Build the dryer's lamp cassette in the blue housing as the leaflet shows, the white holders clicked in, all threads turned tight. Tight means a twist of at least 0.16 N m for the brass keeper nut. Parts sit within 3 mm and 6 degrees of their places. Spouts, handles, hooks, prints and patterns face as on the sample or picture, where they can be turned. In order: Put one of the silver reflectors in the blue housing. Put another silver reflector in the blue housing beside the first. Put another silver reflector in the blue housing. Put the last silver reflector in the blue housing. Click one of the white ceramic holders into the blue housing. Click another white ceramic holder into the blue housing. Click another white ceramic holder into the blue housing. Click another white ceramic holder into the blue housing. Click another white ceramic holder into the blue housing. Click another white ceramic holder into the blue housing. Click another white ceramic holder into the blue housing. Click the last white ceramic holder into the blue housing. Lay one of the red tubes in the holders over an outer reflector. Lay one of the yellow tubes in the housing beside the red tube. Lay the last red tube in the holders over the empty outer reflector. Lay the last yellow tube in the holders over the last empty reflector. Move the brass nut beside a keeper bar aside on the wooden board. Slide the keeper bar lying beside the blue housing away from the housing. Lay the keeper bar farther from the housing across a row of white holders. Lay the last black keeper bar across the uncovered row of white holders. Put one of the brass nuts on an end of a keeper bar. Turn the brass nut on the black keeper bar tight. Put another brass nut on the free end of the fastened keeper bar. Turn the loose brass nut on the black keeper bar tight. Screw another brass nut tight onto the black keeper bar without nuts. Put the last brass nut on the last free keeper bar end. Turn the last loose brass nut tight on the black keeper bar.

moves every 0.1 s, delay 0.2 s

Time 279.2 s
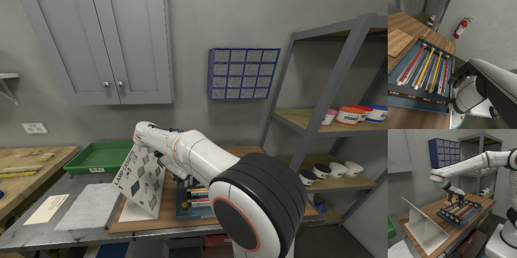C527 R492624356501600499599499484042t521535677i534598678m509598678r486557594l469556585e523541279 E495528

R501480519501481500500
R501481519501482500500
R501481519501481500500
R502480519502481500500
R502481518502482500500
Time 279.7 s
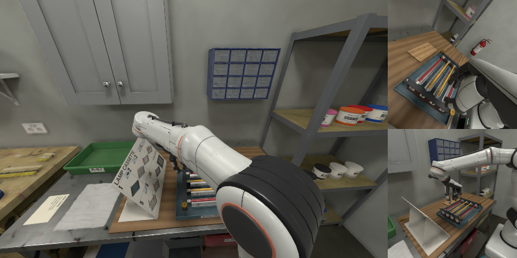C528 R492613368501600499597499524042t521535677i534598678m509598678r486557594l469556585e526540276 E495528

R501481518501481500500
R501480519501481500500
R501480519501481501500
R501480519502481501500
R501480518502482501500
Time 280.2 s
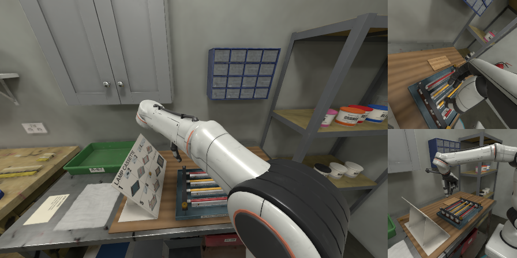C527 R492603378502600500584499554042t521535677i534598678m509598678r486557594l470556585e529539274 E495528

R502481518501482501500
R502481519501481501500
R501481519502481500500
R501482519502481501500
R501486517501483501500
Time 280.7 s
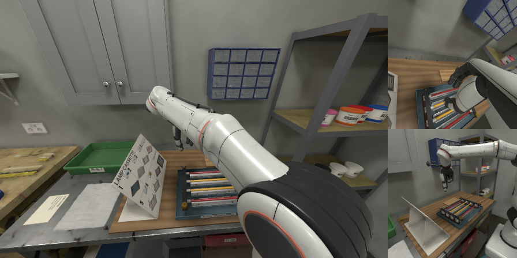C528 R492592390501600500556499583042t521535677i534598678m509598678r486557594l470556585e532539272 E495528

R502492514502487501500
R501498509502491501500
R501500504
R501500500501499501500
hold
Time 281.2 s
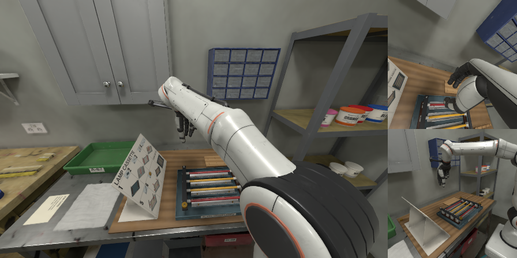C528 R493587398501600501533499594042t521535677i534598678m509598678r486557594l470556585e532539273 E495528

hold
hold
hold
R501500499
hold
hold
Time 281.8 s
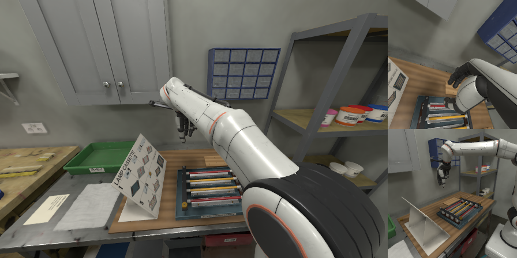C528 R493588398500600502533498595042t521535677i534598678m509598678r486557594l470556585e533539272 E495528

hold
B500502500
B500508500
B500517500
B500527500
B500537500
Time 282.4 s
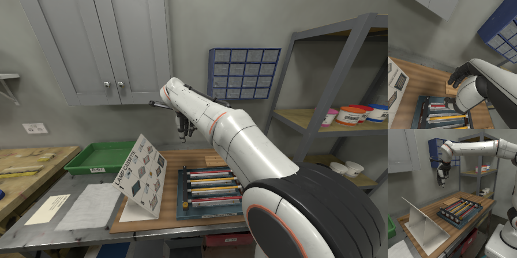C528 R492588398500600502533498595042t521535677i534598678m509598678r486557594l469556585e532539272 E495528

B501545500
B501551500
B501557500
B500561500
B500564500
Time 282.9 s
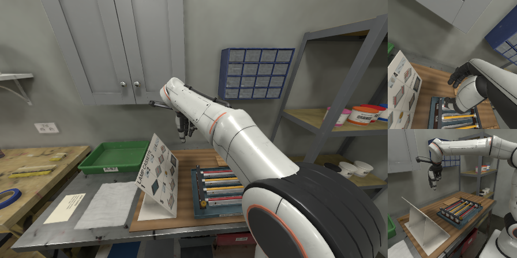C528 R492588398500600502533498595042t521535677i534598678m509598678r486557594l470556585e533539272 E495528

B501567500
B501567501
B501567500
B501564500
B501560500
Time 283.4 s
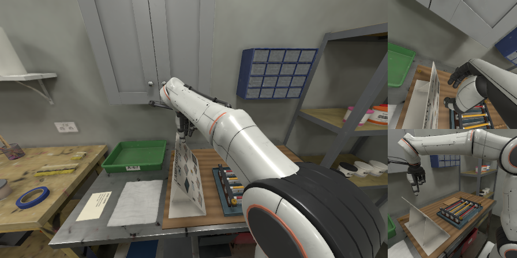C528 R493588398500600502533498595042t521535677i534598678m509598678r486557594l470556585e537539272 E495528

B500554500
B500548500
B500540500
B501532500
B501524500
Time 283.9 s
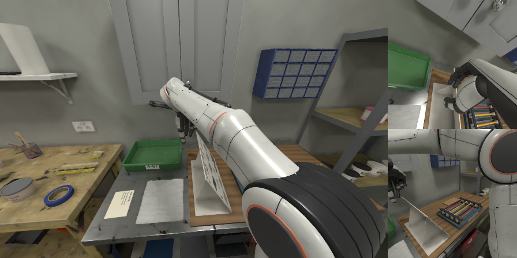C527 R493588398501600502533498595042t521535677i534598678m509598678r486557594l470556585e536539272 E495528

B500515500
hold
hold
hold
hold
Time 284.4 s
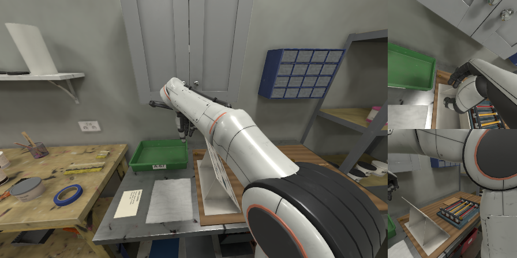C528 R493588398500600502533498594042t521535677i534598678m509598678r486557594l470556585e533539272 E495528

hold
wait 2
E497501
E479506
E449514
E417523
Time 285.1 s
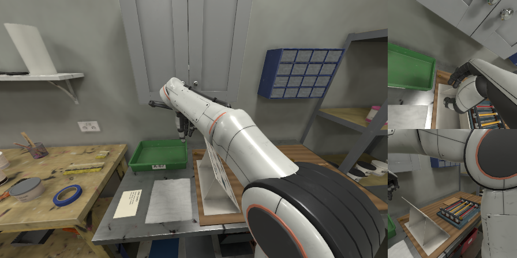C528 R492588398500600502532498595042t521535677i534598678m509598678r486557594l470556585e533539272 E495528

E394529
E388530
E403526
E435518
hold
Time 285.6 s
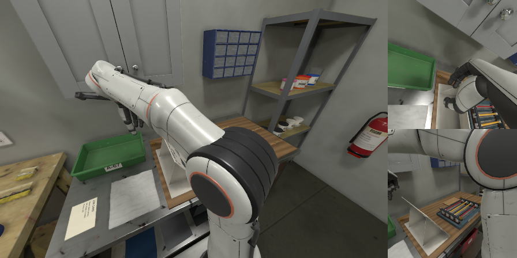C534 R423585380499600502491498600042t521535677i534598678m509598678r486557594l470556585e512536282 E471534

hold
hold
hold
hold
hold
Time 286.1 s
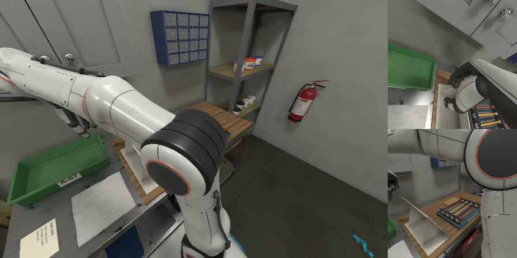C538 R391584359499600502469498595042t521535677i534598678m509598678r486557594l470556585e500535283 E458538

R494508508500501500500
R486517518
R478526527500502500500
R474530531500503500500
R472533533
R472533533501502501500
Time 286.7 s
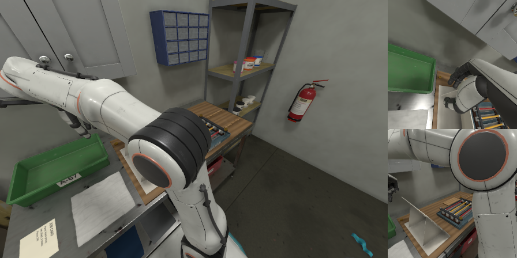C538 R386590366500600502470498595042t521535677i534598678m509598678r486557594l470556585e492536287 E458538

R472532534501503502500
R473531533501503502500
R475531533501503501500
R475531533501503501500
R477530533501504501500
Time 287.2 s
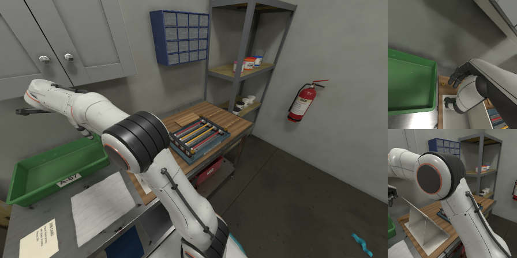C538 R370609384500600501475499597042t521535677i534598678m509598678r486557594l470556585e473546300 E458538

R481528530501504501500
R486528528501504502500
R491528526501504502500
R498527522502503501500
R504526518502502501500
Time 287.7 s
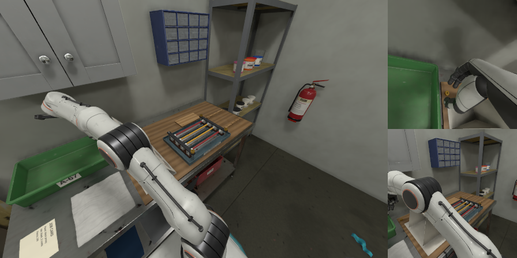C538 R359626400500600500482500598042t521535677i534598678m509598678r486557594l470556585e457562312 E458538

R509525514501502501500
R512524512500502501500
R514523510500502501500
R515522509501502500500
R514520508501502500500
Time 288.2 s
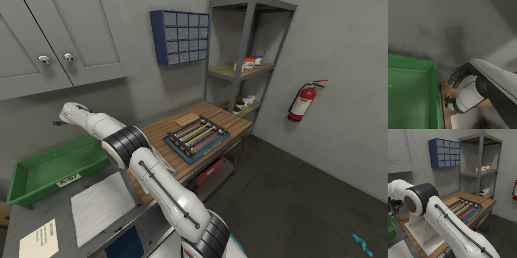C538 R361642411500600501486499599042t521535677i534598678m509598678r486557594l470556585e455567317 E458538

R512518507
R508510505
hold
R501498499
R501499499
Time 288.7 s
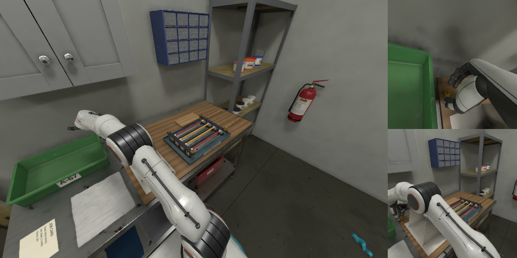C538 R367651414500600501488498599042t521535677i534598678m509598678r486557594l470556585e457566319 E458538

R501500500t500503500i500498500m500497500
R501506500500501500500t500506500i500496500m500494500
R502511500i500496500
R501514500t500505500i500495500m500494500
R501512501t500504500i500495500m500494500
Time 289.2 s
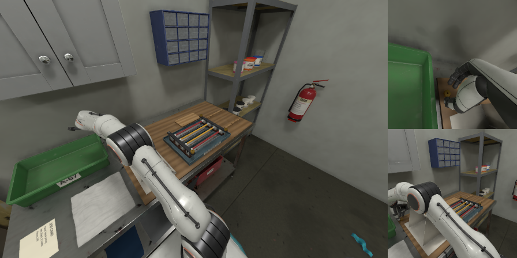C538 R367652414500600502489498599037t521537677i534596678m509595678r486557594l470556585e456567319 E458538

R502508500t500504500i500495500m500494500
Rt500504500i500495500m500494500
Rt500504500i500495500m500494500
Rt499500500i500495500m500499500
Ri500495500m500500499
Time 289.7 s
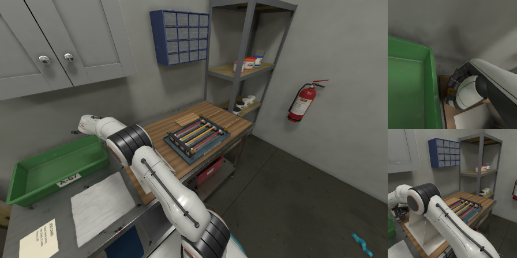C538 R367658414500600502489498599022t522544677i534589678m509586678r486557594l470556585e456568319 E458538

Rt500500499i500495500
Ri500495500
Rt501504499i499499499m500498499
Rt501508499i499499499m500497499r500500498l501500498
Rt501512497i499497498m500495498r500500496l501500496
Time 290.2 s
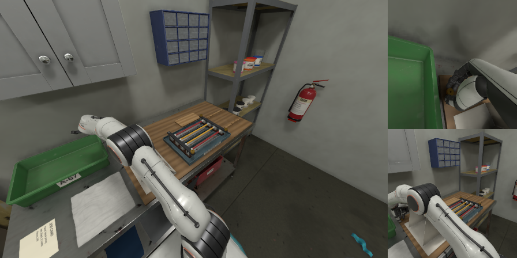C538 R367658414500600502489498599019t521543677i534582678m509585678r486557594l470556585e456568319 E458538

Rt501512497i499495498m500495498r500500496
Rt501509498i499496499r500500496l501501496
Rt501508498i499496499r500500496l501501496
Rr500500496
R501498500r500501496l500501497
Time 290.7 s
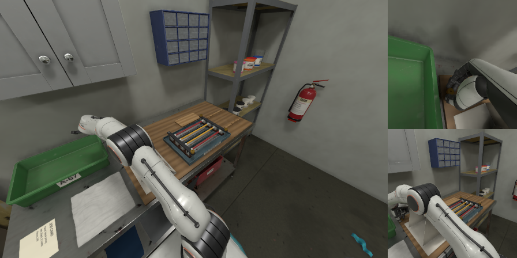C538 R367658414500600502489498599016t521546676i534582678m509585678r486557590l470556581e456568319 E458538

Rr500501496l500501497
R501498500
Rr499501496l500501497
hold
hold
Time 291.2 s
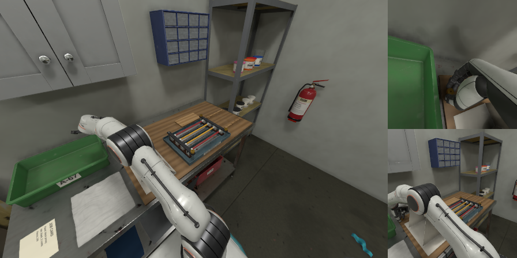C538 R367657414500600502489498599017t521546676i534583678m509585678r486558583l470558575e456568319 E458538

R500486499t500508498r500502498l500501498
R497472497500499500500
R489460491500498500500
R482458485500498500500
R480456479500497500500t501509498i499495499m499494498r499501499
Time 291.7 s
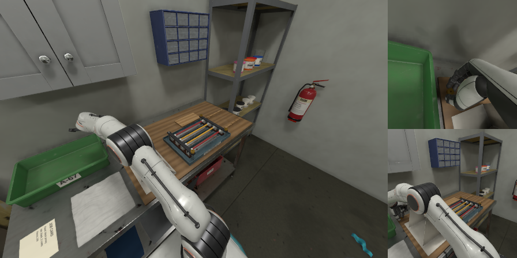C538 R366652414500600502489498599017t521546676i534582678m509585678r486560580l469559572e456567319 E458538

R483458474500495500500t501511497i499495498
R493464468500490500500t501512497i499494498m499493497
R503470462500486500500r500501500
R513472461500484500500
R521472463499484500500
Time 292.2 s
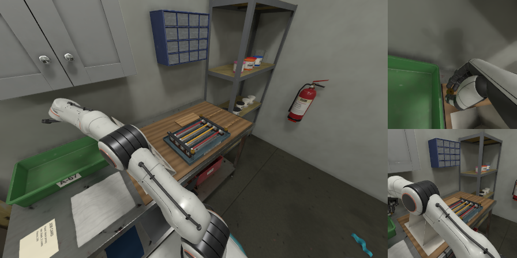C538 R357630401500600502479498598016t521546676i533582678m509585678r485561579l469560572e457562312 E458538

R528468471499487500500
R532462482499491500500
R534460492498495500500
R535458499498497500500
R536458502499498500500
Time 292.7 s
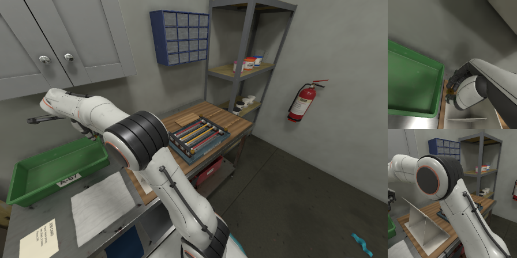C538 R368613385499600503455497589016t521546676i534582678m508584678r486561579l469560572e475544300 E458538

R537458503499498500500
R538463506499498499500
R540468511500498499500
R544478518500498499500
R545490523
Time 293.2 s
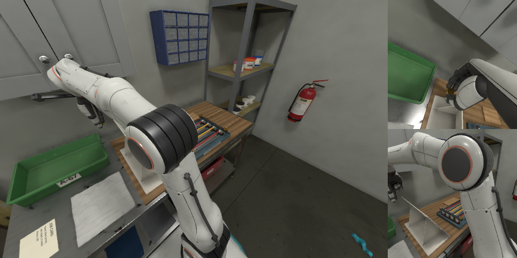C538 R389590385498600502450498587016t521546676i534582678m508584678r486561579l469560572e492537293 E458538

R545504526499498500500
R543515525500497500500
R542521525500497499500
R541524524500497499500
R539525524501497500500
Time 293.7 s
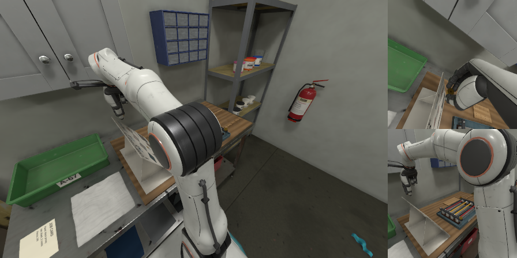C538 R410589397498600501446498584016t521546676i534582678m508584678r486561579l469560572e499536291 E458538

R538526523501497500500
R539527523500497499500
R538527523500497499500
R539527524501497500500
R538527523501497500500
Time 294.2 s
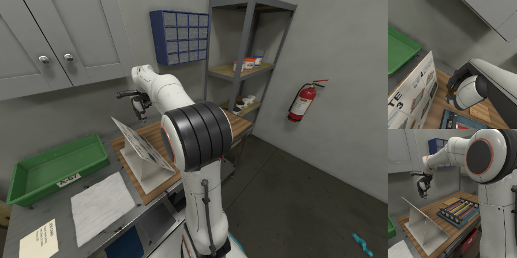C538 R431604410499600501441498581016t521546676i534582678m508584678r486561579l469560572e503536293 E458538

R537528522500496499500
R536530521500496499500
R533535520501497500500
R528537517501499500500
R519535510
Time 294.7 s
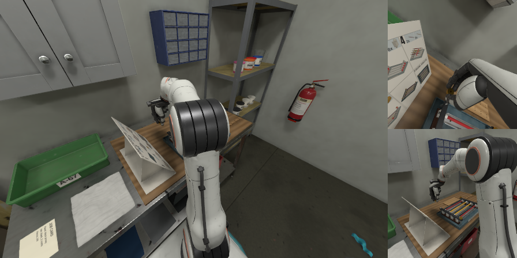C538 R452620422499600501435499576016t521546676i534582678m508584678r486561579l469560572e504538302 E458538

R509528504
R503516500
R501504499
R500498499
Rt501508498i499497499m500495498
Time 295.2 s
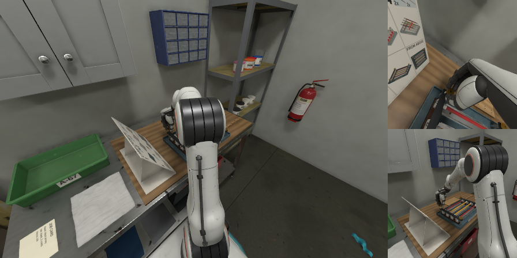C538 R460637428498600501434498575016t521546676i534582678m508584678r486561579l469560572e505540309 E458538

hold
hold
hold
R499499498
hold
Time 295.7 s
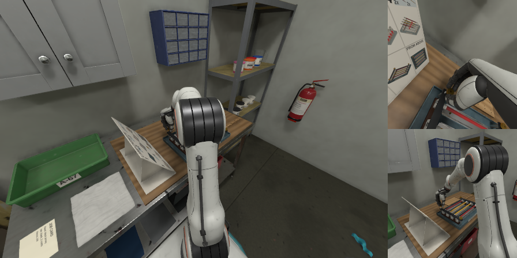C538 R460636428499600501434498575016t521545676i533582678m509584678r486561579l469560572e505540309 E458538

R500499499
hold
hold
R497502499
R494506498499499499500
R495508498
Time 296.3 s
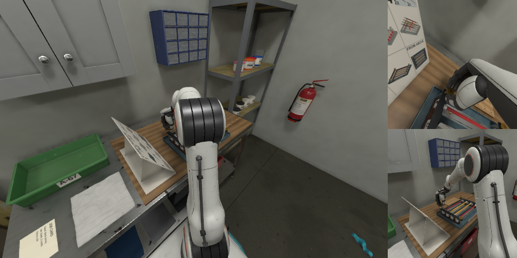C538 R460636428499600501434498575016t521545676i533582678m509584678r486561579l469560572e505540309 E458538

R499507499
R501504499
hold
hold
Rt500504499i500498500m500498499
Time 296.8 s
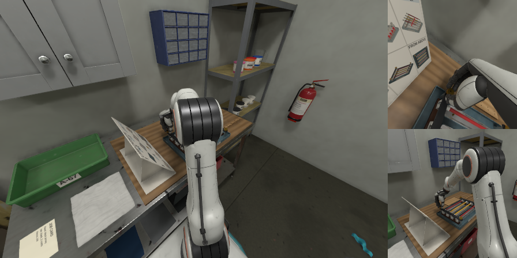C538 R458640427500600500434500575016t521545677i533582678m509584678r486561579l469560572e504541311 E458538

R500499499t500499500i500499500m500499500
Ri500501500m500501500
R500499499t500499500i500502500m500502500
Rt500498500i500503500m500503500
Rt500497500i500503500m500503500
Rt501493500i500509500m500507500r500498505l501498505
R500498500t501496500i500509500l500498505
R499495502t501498500r500497510l501497508
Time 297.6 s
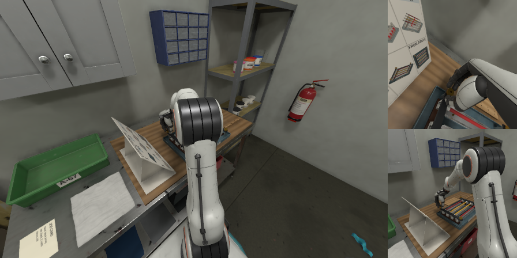C538 R458640427500600500434500575024t520541677i533585678m509588678r486561579l469560572e504541310 E458538

R495493504499500500500t500501500m500502500r500499506l500499505
R488494502r500500505l500500504
R482498499r500500503l501500502
R481499503r500500503l501500502
R484500512t501504499l501500502
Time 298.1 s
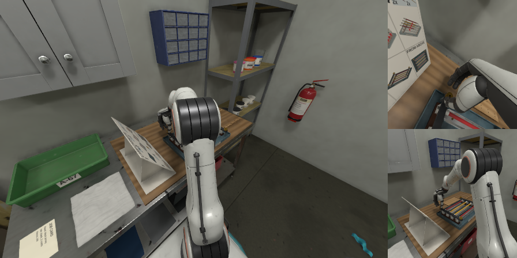C538 R454638428500600499434501575037t520535677i533594678m509594678r486558590l469557581e502541312 E458538

R495500518500500500500t501505499r500499502l500500502
R505500519
R515500515t496503499r500499501l501499501
R521500506l501499501
R521500494t497498500
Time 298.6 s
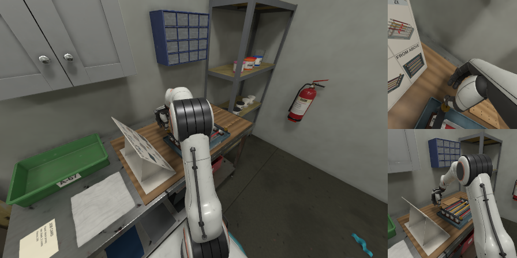C538 R451638436500600498434501575031t523541676i534594678m509594678r486557593l469556584e500545318 E458538

R517500485t497494502
R507500480t499493502
R496500479t500493502
R486500485t502494501
R481500492t503496501
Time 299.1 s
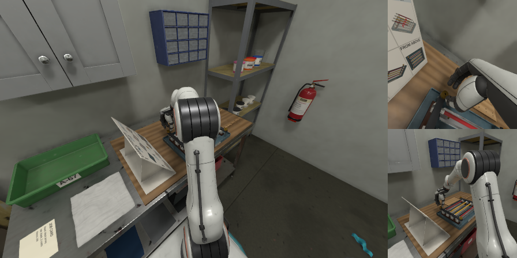C538 R458638431500600499434500575032t518541676i533594678m509594678r486557594l470555584e503542314 E458538

R481501503t504499500
R485500512t503501500
R495500518t502503500
R504500519t500505499
R515500515t496505499
